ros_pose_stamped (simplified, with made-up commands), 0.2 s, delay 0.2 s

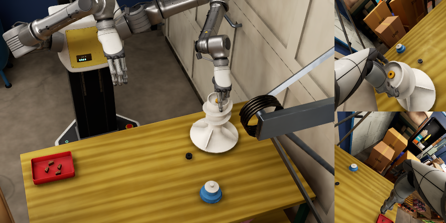R 614 12 527, 0 0 -100, 100 0 0, 104, tips 9 -10 133, 25 112 135, 7 113 135, -11 113 131. L 584 431 232, 1 1 -100, -98 18 -1, 60, tips 10 0 135, 16 -104 137, 7 -48 68, -11 -47 60. Base. Camera 1824 -237 1544, -67 24 -70, 33 95 1
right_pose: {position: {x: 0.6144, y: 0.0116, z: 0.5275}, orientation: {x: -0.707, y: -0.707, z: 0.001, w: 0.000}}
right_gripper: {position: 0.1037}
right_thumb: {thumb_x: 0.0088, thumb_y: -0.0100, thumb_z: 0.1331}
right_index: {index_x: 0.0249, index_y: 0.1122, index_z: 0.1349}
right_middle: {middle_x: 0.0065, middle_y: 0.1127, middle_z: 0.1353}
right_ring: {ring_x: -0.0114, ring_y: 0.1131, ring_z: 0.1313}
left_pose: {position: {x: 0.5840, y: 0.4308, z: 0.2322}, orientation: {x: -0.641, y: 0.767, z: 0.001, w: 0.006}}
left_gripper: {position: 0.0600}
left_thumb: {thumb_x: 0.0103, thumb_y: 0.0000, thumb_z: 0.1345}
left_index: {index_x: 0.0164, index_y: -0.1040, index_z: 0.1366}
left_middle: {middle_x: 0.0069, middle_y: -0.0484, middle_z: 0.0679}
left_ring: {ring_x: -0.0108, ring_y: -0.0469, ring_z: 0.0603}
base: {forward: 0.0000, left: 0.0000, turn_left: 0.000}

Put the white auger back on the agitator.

right_pose: {position: {x: 0.6144, y: 0.0117, z: 0.5275}, orientation: {x: -0.707, y: -0.707, z: 0.001, w: 0.001}}
left_pose: {position: {x: 0.5824, y: 0.4318, z: 0.2278}, orientation: {x: -0.643, y: 0.766, z: 0.005, w: 0.010}}
left_gripper: {position: 0.0448}
left_thumb: {thumb_x: 0.0112, thumb_y: -0.0158, thumb_z: 0.1355}
left_index: {index_x: 0.0167, index_y: -0.0903, index_z: 0.1385}
left_middle: {middle_x: 0.0070, middle_y: -0.0479, middle_z: 0.0683}
left_ring: {ring_x: -0.0108, ring_y: -0.0462, ring_z: 0.0606}
base: {forward: 0.0001, left: 0.0001, turn_left: 0.000}
